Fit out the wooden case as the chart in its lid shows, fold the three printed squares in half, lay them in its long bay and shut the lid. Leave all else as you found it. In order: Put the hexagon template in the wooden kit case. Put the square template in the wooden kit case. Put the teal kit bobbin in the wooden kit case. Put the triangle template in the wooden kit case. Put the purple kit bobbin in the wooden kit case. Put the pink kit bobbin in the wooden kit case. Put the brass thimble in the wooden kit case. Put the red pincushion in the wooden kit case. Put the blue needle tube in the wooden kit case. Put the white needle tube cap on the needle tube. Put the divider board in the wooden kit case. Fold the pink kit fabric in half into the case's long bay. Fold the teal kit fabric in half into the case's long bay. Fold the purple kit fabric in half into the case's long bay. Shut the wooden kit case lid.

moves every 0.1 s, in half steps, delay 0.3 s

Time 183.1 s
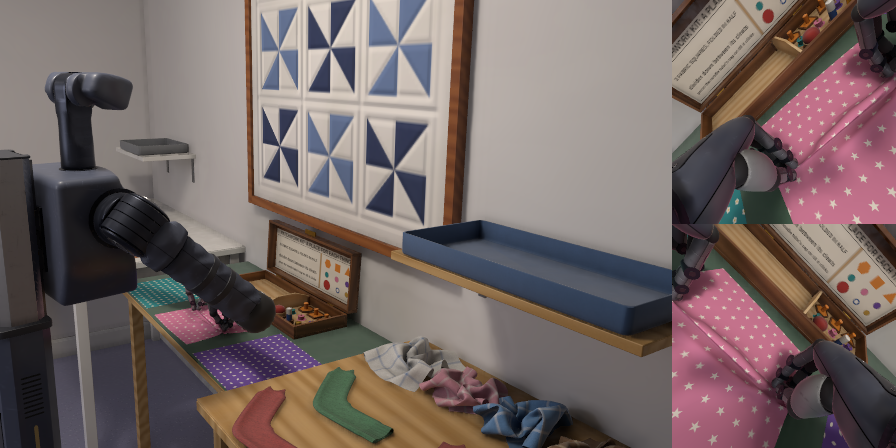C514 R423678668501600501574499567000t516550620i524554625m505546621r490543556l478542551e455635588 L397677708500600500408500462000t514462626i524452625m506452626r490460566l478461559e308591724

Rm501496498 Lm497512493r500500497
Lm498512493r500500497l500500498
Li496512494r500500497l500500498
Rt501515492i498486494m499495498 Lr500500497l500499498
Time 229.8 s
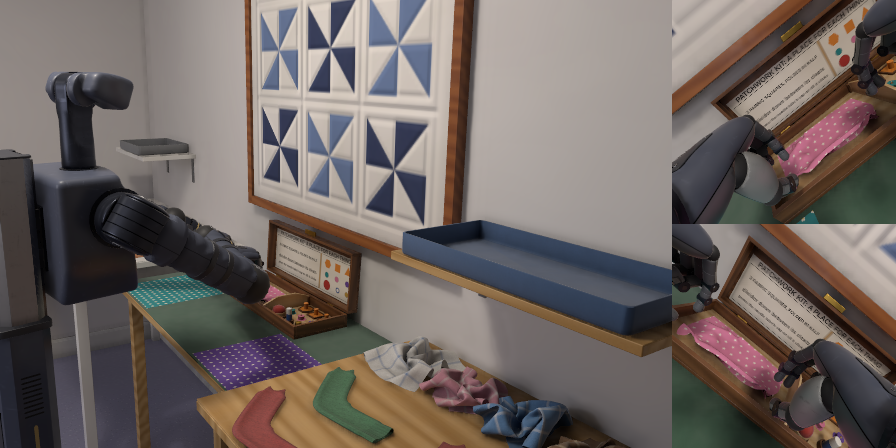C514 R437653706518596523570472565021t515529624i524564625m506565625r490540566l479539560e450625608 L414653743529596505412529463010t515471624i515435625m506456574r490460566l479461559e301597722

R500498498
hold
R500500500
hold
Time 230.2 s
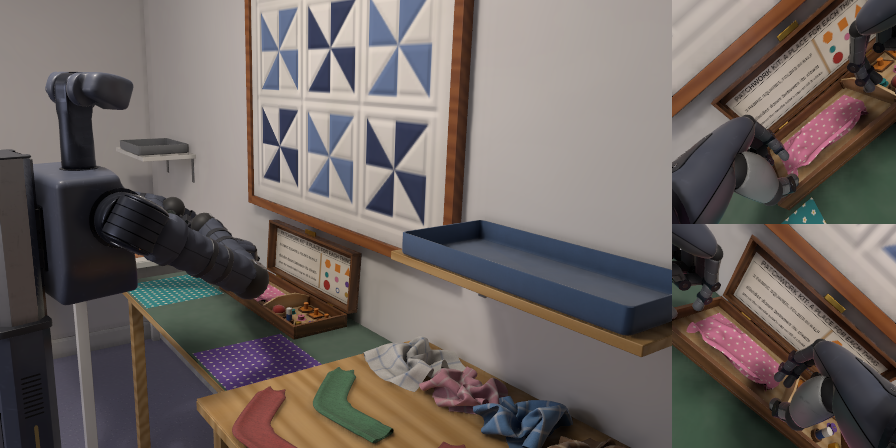C514 R434649704513598517572479566021t515529624i524564625m506565625r490540566l479539560e449624610 L411649741522598503409521463010t515471624i515435625m506456574r490460566l479461559e300594722

Rt500496501i500506501m500496498
Rt500483503i498520503m499485486
Rt500469501i497531501m499478467
Rt500466498i494532497m500484461 L500500500
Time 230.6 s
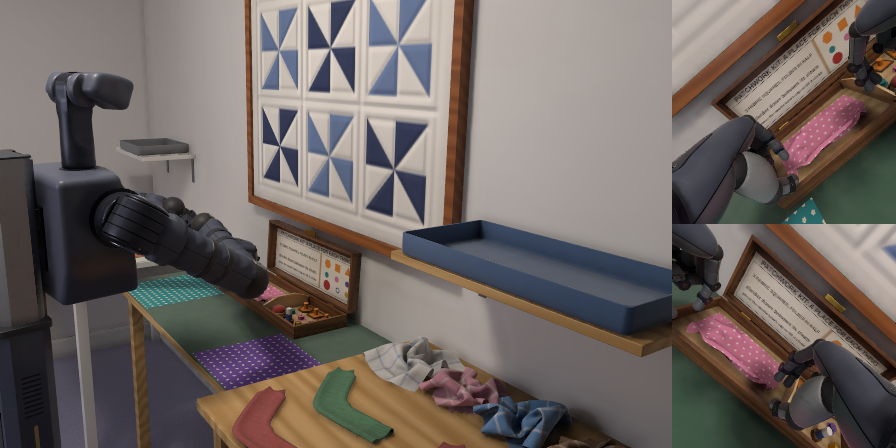C514 R434649704513598517572479566021t515529624i524565626m506565625r490540566l479539560e449624610 L411649741522598503409521463010t515471624i515435625m506456574r490460566l479461559e300594722

Rt500475496i494521495m501497469
Ri495510497m501500485
Rm501499494
Rm500500496
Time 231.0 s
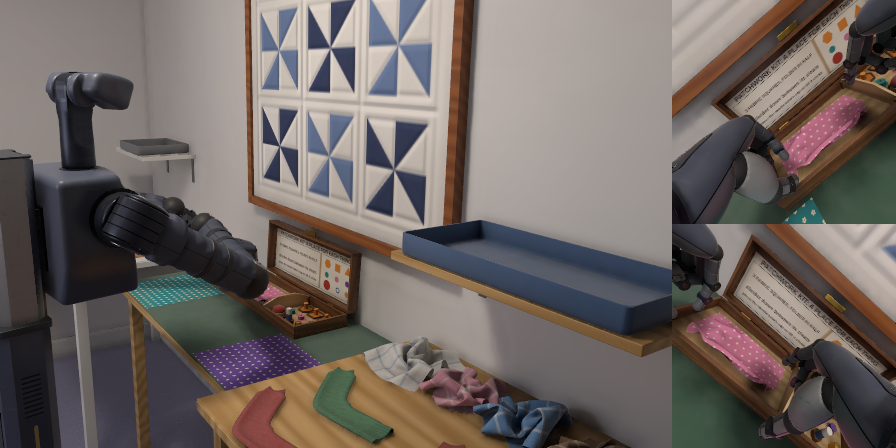C514 R434649704513598517572479566061t515496625i519600626m505542586r490540566l479539560e449624610 L411649741522598503409521463010t515471624i515435625m506456574r490460566l479461559e300594722

B500500501
B500500509
B500500524
L498500502 B500500541
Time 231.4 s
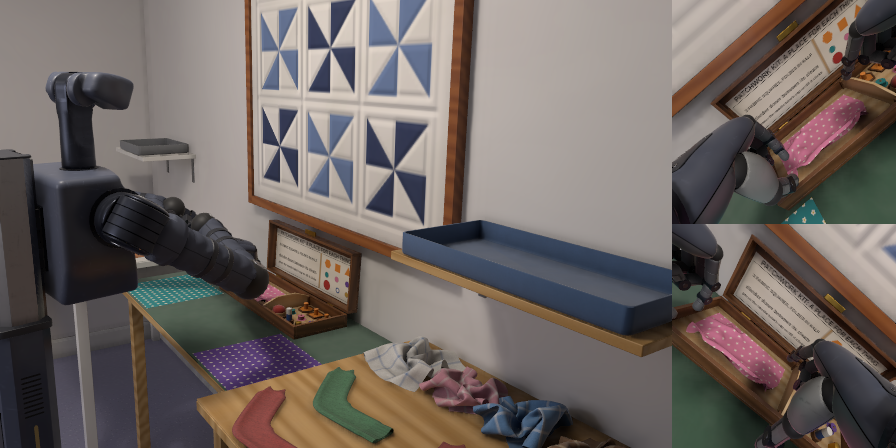C514 R434649704513598517572479566072t515488623i515606624m506543575r490540566l479539560e449624610 L411650741522598503409521463010t515471624i515435625m506456574r490460566l479461559e300594722

R496498501 B500500555
L494500501500498500500 B500500564
R496500501 B500500567
R498500500 B500500564
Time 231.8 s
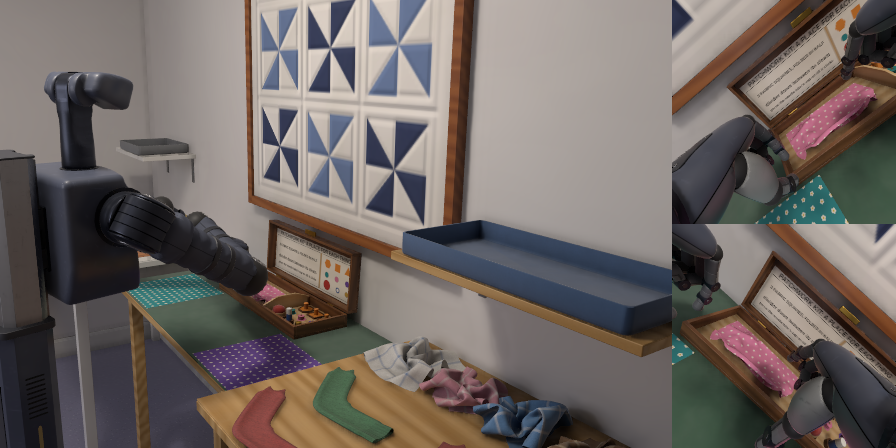C514 R426649710512598518568479570072t515488623i515606624m506544574r490540566l479539560e447624617 L401650744521598504412521457010t515471624i515435625m506456574r490460566l479461559e292594718

B500500557
B500500546
B500500532
R504500499 L504498501 B500500515
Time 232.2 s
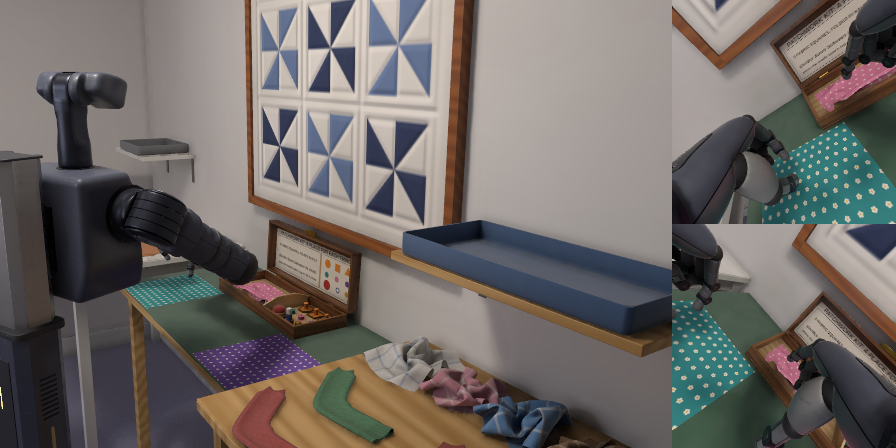C514 R398649724508598520551479584072t515488623i515606624m506544574r490540566l479539560e440624636 L366650752520598509424521438010t515471624i515435625m506456574r490460566l479461559e267594704

R506500499 L506498499
hold
hold
hold
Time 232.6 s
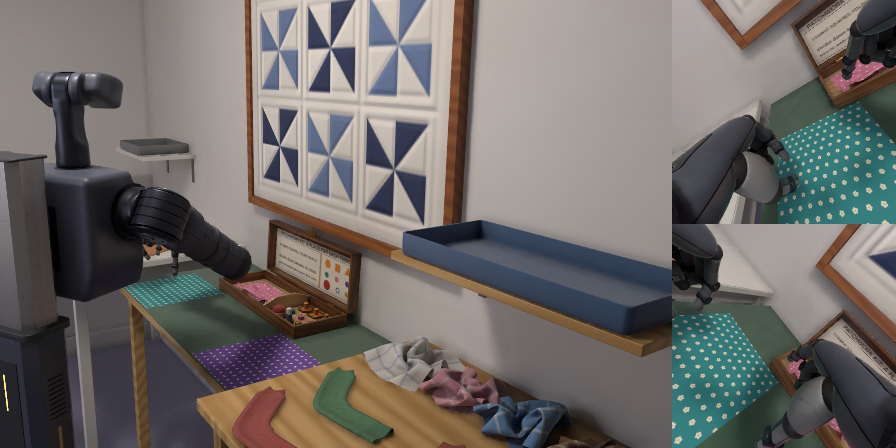C514 R387649727506598521544479587072t515488623i515606624m506544574r490540566l479539560e435624645 L353649753519598510429521432010t515471624i515435625m506456574r490460566l479461559e256594695

hold
hold
hold
hold
